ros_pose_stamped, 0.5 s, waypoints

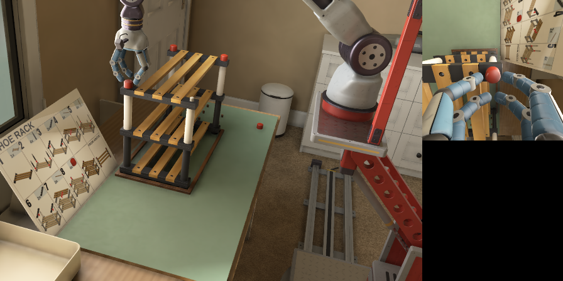R 827 197 353, 0 -1 -100, 100 0 0, 30, tips 18 -23 147, 18 23 146, -18 10 143, -18 -10 143. Base. Camera 331 1356 855, 17 -86 -49, -96 -25 11
pose: {position: {x: 0.8272, y: 0.1974, z: 0.3530}, orientation: {x: 0.709, y: 0.706, z: -0.004, w: 0.003}}
gripper: {position: 0.0296}
thumb: {thumb_x: 0.0181, thumb_y: -0.0228, thumb_z: 0.1467}
index: {index_x: 0.0184, index_y: 0.0228, index_z: 0.1464}
middle: {middle_x: -0.0184, middle_y: 0.0098, middle_z: 0.1428}
ring: {ring_x: -0.0184, ring_y: -0.0098, ring_z: 0.1426}
base: {forward: 0.0000, left: 0.0000, turn_left: 0.000}

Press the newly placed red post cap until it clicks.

pose: {position: {x: 0.8276, y: 0.1972, z: 0.3682}, orientation: {x: 0.709, y: 0.705, z: -0.004, w: 0.003}}
gripper: {position: 0.0147}
thumb: {thumb_x: 0.0181, thumb_y: -0.0140, thumb_z: 0.1467}
index: {index_x: 0.0184, index_y: 0.0156, index_z: 0.1466}
middle: {middle_x: -0.0184, middle_y: 0.0090, middle_z: 0.1470}
ring: {ring_x: -0.0184, ring_y: -0.0101, ring_z: 0.1467}
base: {forward: 0.0000, left: -0.0002, turn_left: 0.000}
